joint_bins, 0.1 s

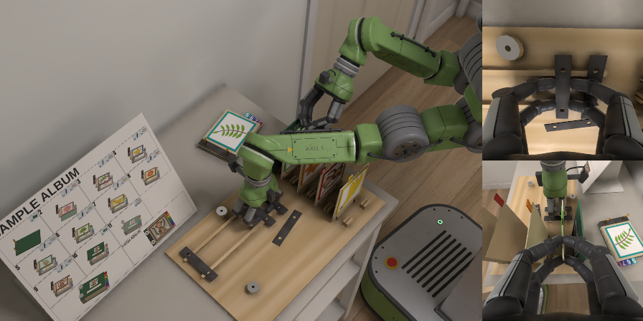R joints -51 43 -17 95 64 -104 84, 376 368 151, -9 70 -71, 99 12 0, 0, tips 19 -4 146, 18 7 145, -18 7 146, -18 -4 145. L joints 56 -9 81 21 38 -114 77, 332 575 12, 0 0 -100, 11 -99 0, 18, tips 18 17 131, 18 -17 131, -18 -17 131, -18 17 131. Torso joints 682. Base. Camera -231 1064 1236, 47 -37 -80, -63 -78 -1

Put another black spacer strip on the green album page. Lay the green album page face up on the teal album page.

128 128 128 128 128 128 128 0 128 128 128 128 128 128 128 128 128 128 128 128 128 128 128 128 128 128 128 3 128 127 127 128 130 127 128 130 127 128 125 127 128 128 128 128
